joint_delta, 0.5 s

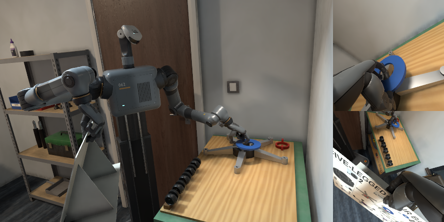R joints 53 81 -33 117 102 -99 -27, 481 -291 1234, -11 -49 -87, 18 85 -50, 0, tips 17 40 123, 24 53 124, 6 53 124, -14 43 56. L joints -33 20 14 120 -3 -67 54, 317 526 927, 0 0 -100, -52 -85 -1, 17, tips 16 -23 108, 26 -68 110, 6 -45 63, -14 -43 56. Torso joints 804. Base. Camera 1372 -295 1545, -90 33 -28, 37 92 -10

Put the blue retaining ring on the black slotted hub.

R501500500501499499501500t508540477i498473484m500485491r500500500 L428461563527511513516485t502489497i499512494m500500500r500501500 B500500500
